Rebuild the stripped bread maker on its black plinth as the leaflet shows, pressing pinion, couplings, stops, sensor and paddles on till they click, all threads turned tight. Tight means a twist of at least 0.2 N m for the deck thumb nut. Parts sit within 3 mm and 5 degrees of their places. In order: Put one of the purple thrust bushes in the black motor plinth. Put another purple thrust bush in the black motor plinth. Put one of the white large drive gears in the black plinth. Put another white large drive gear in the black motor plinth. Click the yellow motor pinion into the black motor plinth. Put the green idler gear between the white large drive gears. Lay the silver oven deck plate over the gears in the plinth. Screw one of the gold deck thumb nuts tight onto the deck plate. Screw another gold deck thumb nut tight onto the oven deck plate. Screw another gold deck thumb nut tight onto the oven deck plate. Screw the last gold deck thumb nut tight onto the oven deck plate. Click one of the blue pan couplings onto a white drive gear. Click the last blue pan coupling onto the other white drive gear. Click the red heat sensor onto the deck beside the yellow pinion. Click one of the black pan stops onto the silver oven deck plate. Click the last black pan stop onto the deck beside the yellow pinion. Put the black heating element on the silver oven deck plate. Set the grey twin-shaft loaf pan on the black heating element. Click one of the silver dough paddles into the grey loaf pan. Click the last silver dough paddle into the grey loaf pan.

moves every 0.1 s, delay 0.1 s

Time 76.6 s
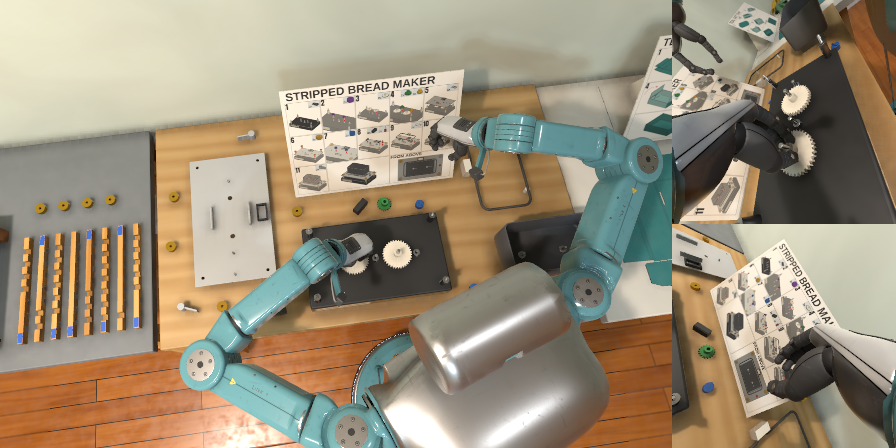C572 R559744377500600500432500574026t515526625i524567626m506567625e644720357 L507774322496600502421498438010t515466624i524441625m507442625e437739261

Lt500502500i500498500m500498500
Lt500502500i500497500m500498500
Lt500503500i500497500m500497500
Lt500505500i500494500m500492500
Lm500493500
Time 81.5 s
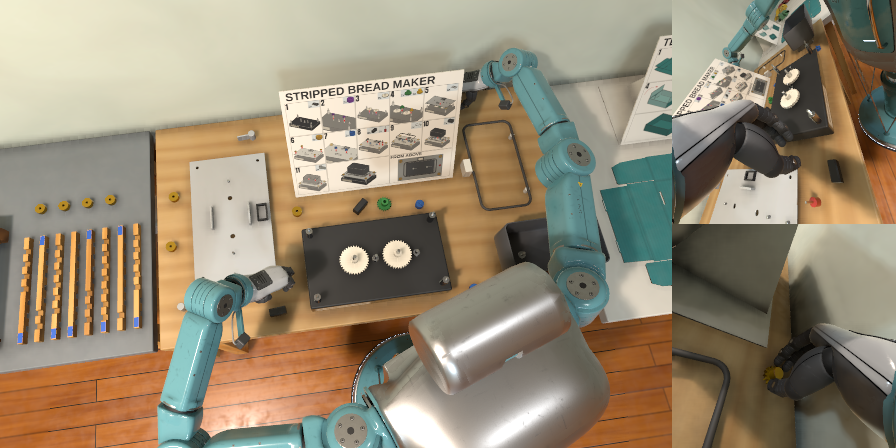C572 R579789436500600500404500528019t515530625i524564626m506564625e621737364 L464759300499600500421500438026t515473624i524433626m507432625e430729220

Rt500505500i500494500m500495500
Rt500505500i500493500m500495500
Rt500500499i499498500m500495500
Rt500500499i499499499m500495500
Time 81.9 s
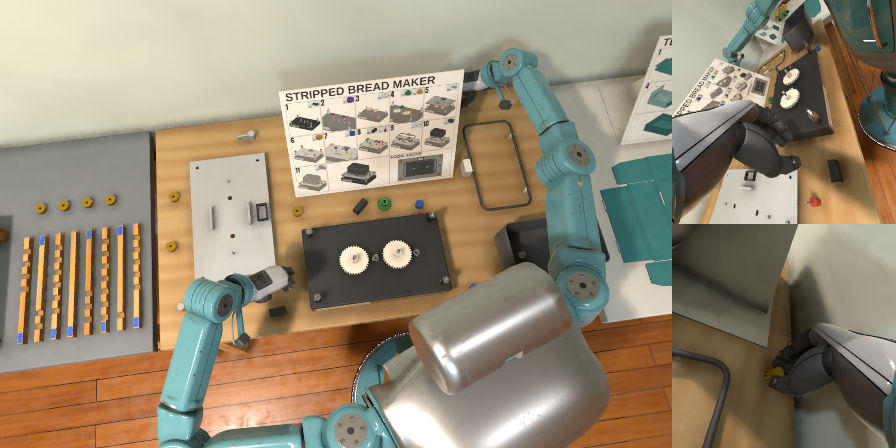C572 R579789436500600500404500528012t515532625i525559627m506559626e621737364 L464759300499600500421500438026t515473624i524433626m507432625e430729220

Rt500503499i499497499m500499500
Rt501509498i499494498m500499499
Rt501514497i499492498m500498498
Rm500496498
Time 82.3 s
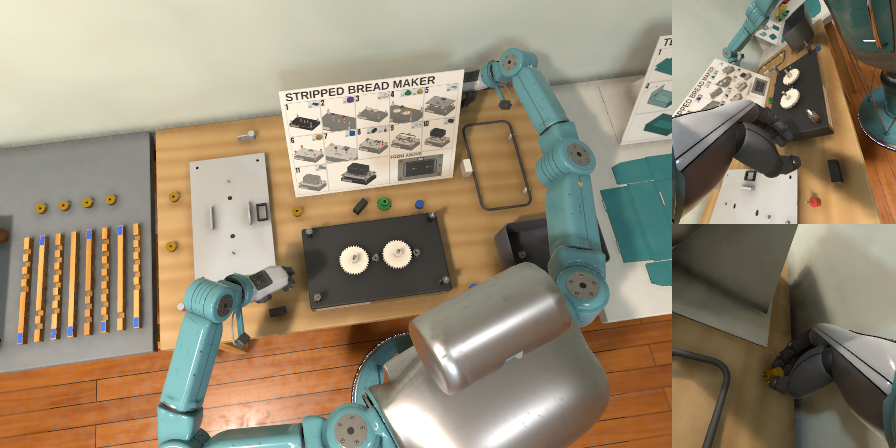C572 R579789436500600500404500528010t515533624i524558626m506558625e621737364 L464759300499600500421500438026t515473624i524433626m507432625e430729220

R500496500m500496498
R500488499i498492498
R501481493
R504480481500501500500i498492497e539494492
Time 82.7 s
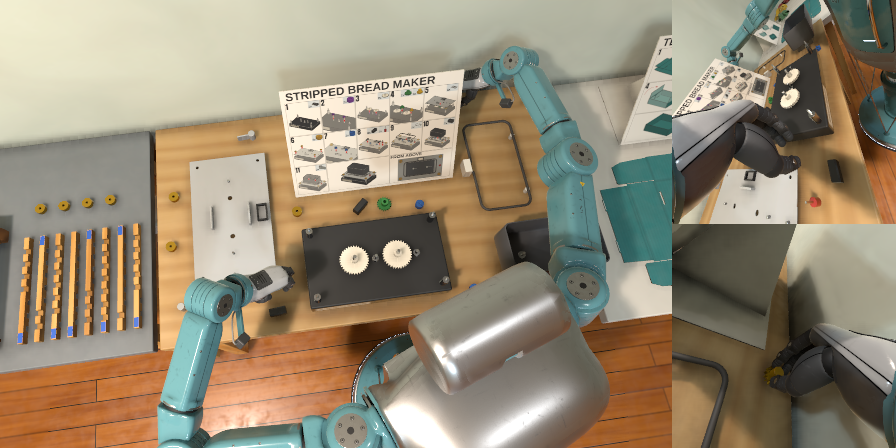C572 R579785435500600500404500528010t514533625i524558627m506558625e624735364 L464759300499600500421500438026t515473624i524433626m507432625e430729220

R507482471t502513496i498491497m499495498
R509485460500502500500t503514495m499494497
R510488452500503500500t503515495i498491497
R511490446499503501500m500494497
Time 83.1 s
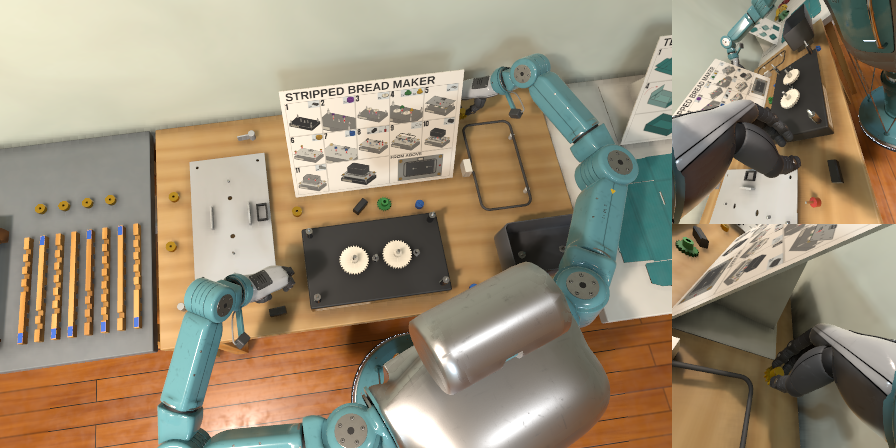C572 R582778419501600501405501531009t514534624i524558626m506557625e646733356 L464759300499600500421500438026t515473624i524433626m507432625e430729220

R511489445499503501500
R511489446499503501500
R511489446499503500500
R512490446499503500500
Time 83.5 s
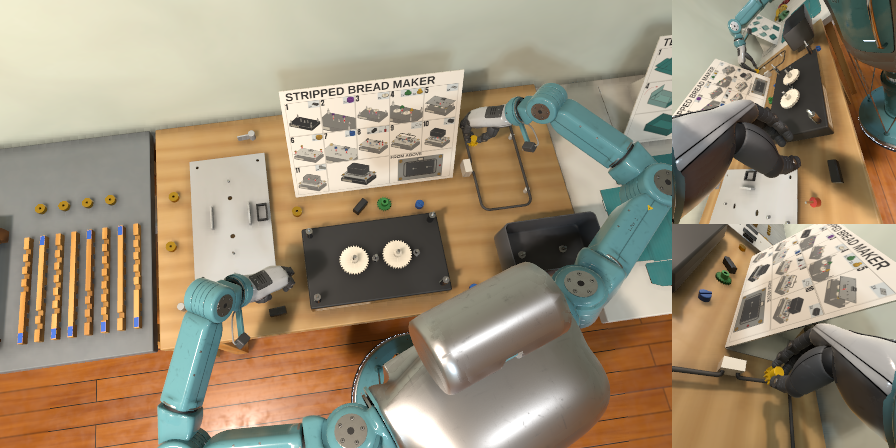C572 R587774396501600501407500536009t515534624i524558626m506557625e663728343 L464759300499600500421500438026t515473624i524433626m507432625e430729220

R511489446499503501500
R506487448499504501500
R498484452499504500500
R480482473499505500500
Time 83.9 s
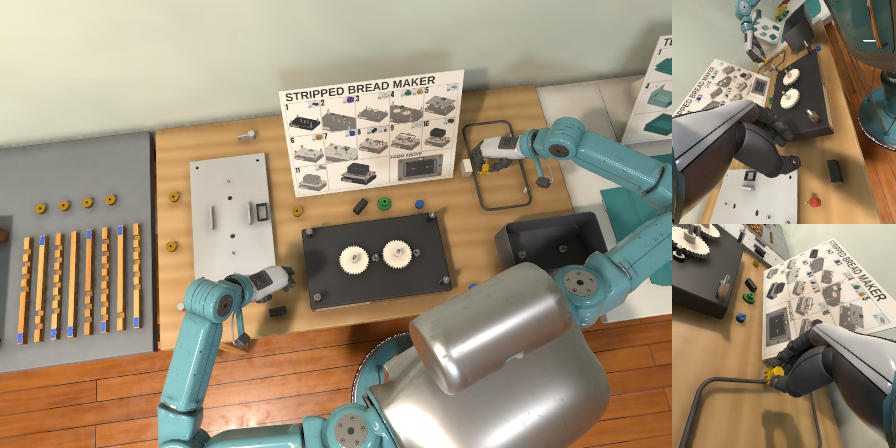C572 R589768374500600501409500541009t515534624i524558626m506557625e673721330 L464759300499600500421500438026t515473624i524433626m507432625e430729220

R462480498499506500500
R452481515499506500500e463515547
R451482521499505500500e457512546
R454482521500505500500
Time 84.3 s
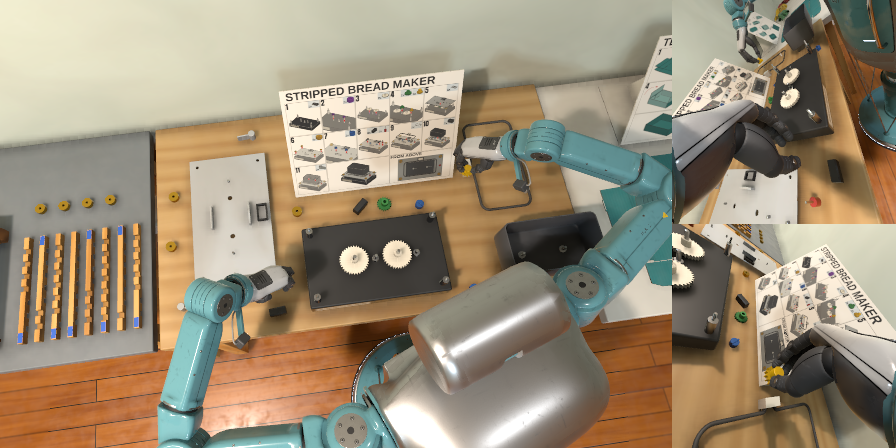C572 R571760378500600500412500548009t515534624i524558626m506557625e660726346 L464759300499600500421499438026t515473624i524433626m507432625e430730221

R457484520500505500500
R466487516
R477491511501502501500
R489496505
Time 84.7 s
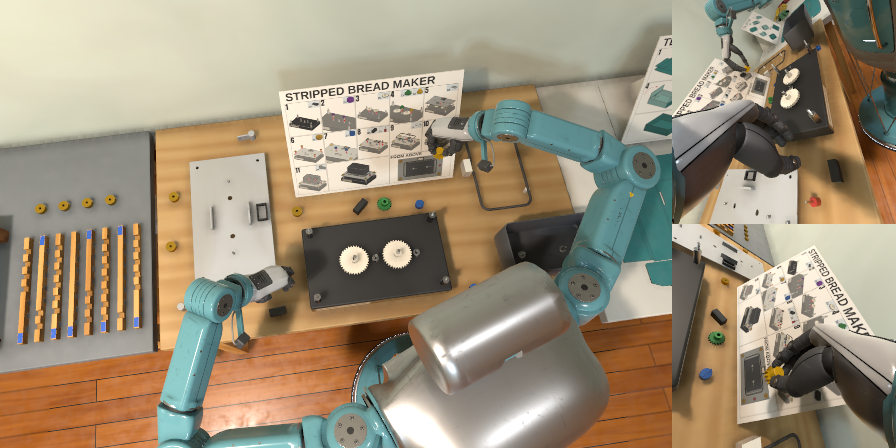C572 R557755384500600499415501553009t515534624i524558626m506557625e645727357 L464759300499600500421499438026t515473624i524433626m507432625e430729220

hold
R499500500
R500500500
hold
B500502498
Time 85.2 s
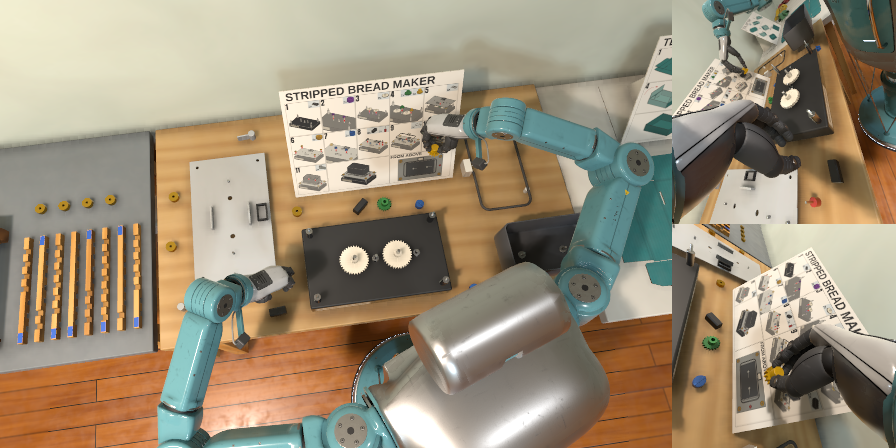C572 R556754385500600500415500553009t515534624i524558626m506557625e644727357 L464759300499600500421500438026t515473624i524433626m507432625e430729220

B498507493
B496515485
B494524476
B492533468
